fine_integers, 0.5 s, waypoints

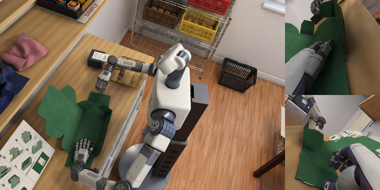R 431 -258 898, 13 58 -81, 18 79 59, 31, tips 15 26 123, 21 71 125, 4 73 125, -13 72 122, -27 74 109. L 456 207 806, 3 -32 -95, -4 95 -32, 30, tips 56 -104 75, 27 -143 97, 4 -154 101, -18 -145 98, -40 -123 85. Base. Camera 275 860 2366, -7 -61 -79, -98 -9 15
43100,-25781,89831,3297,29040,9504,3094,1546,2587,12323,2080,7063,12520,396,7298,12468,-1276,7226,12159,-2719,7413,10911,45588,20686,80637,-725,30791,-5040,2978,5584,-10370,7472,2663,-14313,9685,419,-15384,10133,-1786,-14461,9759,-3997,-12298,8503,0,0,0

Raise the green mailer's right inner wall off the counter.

43262,-25705,89780,3308,29065,9478,3334,1475,2255,12415,2079,7128,12531,424,7127,12546,-1280,7274,12166,-2711,7394,10910,45187,21251,79022,-603,31140,-3875,1490,5589,-10355,7397,2674,-13391,10591,720,-13086,12030,-1755,-14056,10198,-3992,-12303,8507,-1,-1,-2
